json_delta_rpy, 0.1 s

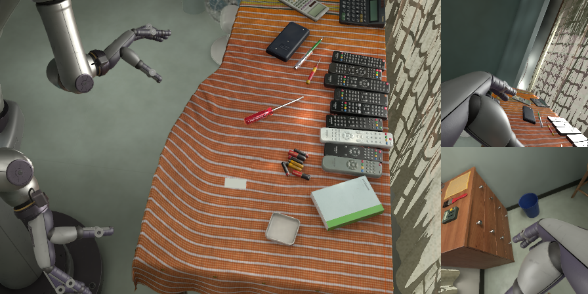R 525 -202 269, 81 19 -56, -15 -85 -50, 106, tips 16 -12 136, 28 115 137, 6 116 138, -18 116 134. L 469 376 233, 85 24 -47, 13 -96 -26, 106, tips 17 12 136, 28 -115 137, 6 -116 138, -18 -116 134. Camera 863 -549 1307, -14 54 -83, 97 25 1

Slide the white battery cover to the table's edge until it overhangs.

{"right": {"position": {"x": 0.0, "y": -0.1, "z": 0.0}}, "left": {"position": {"x": -0.1, "y": 0.0, "z": 0.0}, "index": {"index_x": 0.0, "index_y": 1.0, "index_z": 0.0}, "ring": {"ring_x": 0.0, "ring_y": 1.0, "ring_z": 0.0}}}
